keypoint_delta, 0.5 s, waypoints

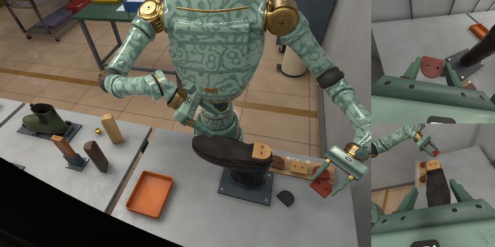R 27 554 500, 76 61 -25, -30 -1 -95, 80. L 368 737 362, -70 55 -46, -56 0 83, 57. Base. Camera 887, -8 74 67, 99 11 0

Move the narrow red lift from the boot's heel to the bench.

R499500500 L491595515529503439543502480 B500500500
